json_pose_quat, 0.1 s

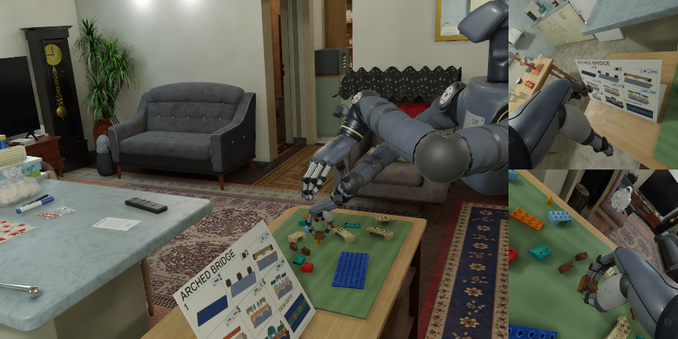R 525 -294 76, 6 -2 -100, 92 -40 6, 26, tips 14 25 124, 24 65 126, 6 66 125, -10 41 57, -22 41 52. L 532 161 395, 0 0 -100, -91 -42 0, 96, tips 15 12 123, 21 -106 124, 4 -106 125, -13 -107 122, -28 -104 102. Base. Camera 628 1285 792, 7 -96 -29, -100 -5 -6
{"right": {"position": [0.525, -0.294, 0.076], "rotation": [0.024, 0.835, 0.549, 0.019], "gripper": 0.026, "thumb": [0.014, 0.025, 0.124], "index": [0.024, 0.065, 0.126], "middle": [0.006, 0.066, 0.125], "ring": [-0.010, 0.041, 0.057], "little": [-0.022, 0.041, 0.052]}, "left": {"position": [0.532, 0.161, 0.395], "rotation": [0.001, 0.844, -0.537, 0.001], "gripper": 0.096, "thumb": [0.015, 0.012, 0.123], "index": [0.021, -0.106, 0.124], "middle": [0.004, -0.106, 0.125], "ring": [-0.013, -0.107, 0.122], "little": [-0.028, -0.104, 0.102]}, "base": [0.000, 0.000, 0.000]}

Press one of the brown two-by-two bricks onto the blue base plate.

{"right": {"position": [0.494, -0.238, 0.068], "rotation": [0.019, 0.820, 0.571, 0.016], "gripper": 0.011, "thumb": [0.018, 0.056, 0.113], "index": [0.022, 0.047, 0.120], "middle": [0.005, 0.053, 0.119], "ring": [-0.010, 0.042, 0.057], "little": [-0.022, 0.042, 0.051]}, "left": {"rotation": [0.000, 0.844, -0.537, 0.000]}}
